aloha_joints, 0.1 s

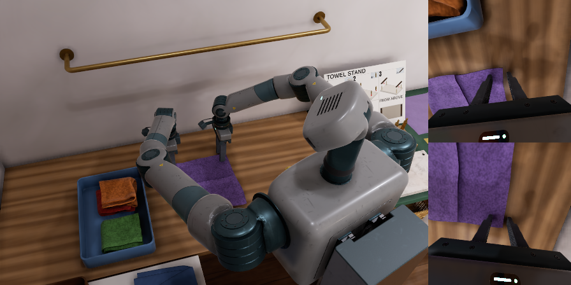R joints 80 16 -115 66 -83 61 -24, 679 -99 816, -6 5 -100, 96 -28 -7, 42. L joints 69 8 -86 42 76 -79 -71, 739 105 816, -7 2 -100, 96 -29 -8, 42. Torso joints 808. Base. Camera -268 512 2099, 58 -36 -73, -52 -85 0
[1.203, 0.135, -1.502, 0.739, 1.333, -1.381, -1.240, 0.33, 1.402, 0.271, -2.007, 1.155, -1.441, 1.062, -0.414, 0.33, 0.808, 0.000, 0.000, 0.000]

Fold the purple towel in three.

[1.199, 0.127, -1.502, 0.720, 1.331, -1.375, -1.251, 0.33, 1.398, 0.269, -2.007, 1.148, -1.442, 1.060, -0.418, 0.33, 0.808, 0.000, 0.000, 0.000]
